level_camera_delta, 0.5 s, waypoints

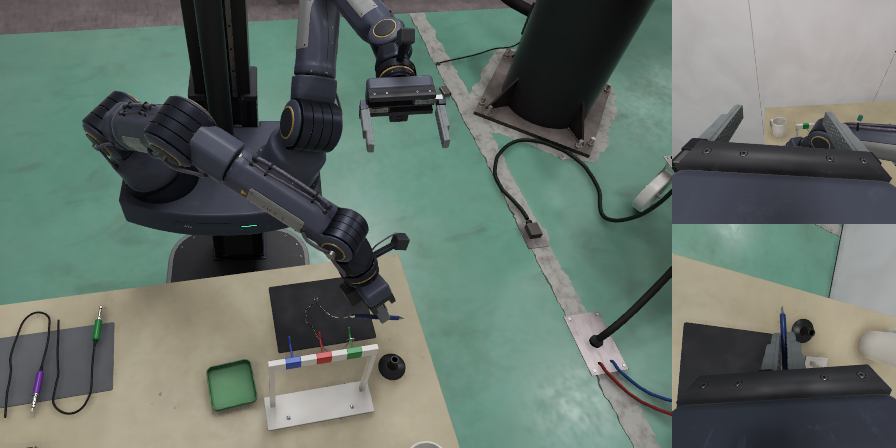R 162 961 499, 41 90 -17, 42 -34 -84, 8. L 165 642 642, 8 9 -99, -99 8 -8, 110. Camera 1054, 6 80 59, 100 -8 0

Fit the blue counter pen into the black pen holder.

R510476472465458539492 L500500500500500500500
